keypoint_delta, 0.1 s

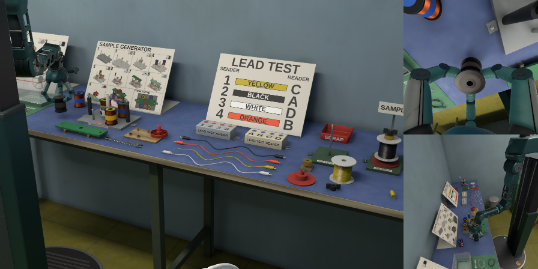R -615 714 2067, 0 100 0, 14 -1 -99, 41, tips 0 -30 140, 24 14 138, -25 14 138. Base. Camera 791, 0 39 92, 100 0 0

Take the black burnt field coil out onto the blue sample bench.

R496519501500500487497501519t500515488i485490492m515489491 B500500500
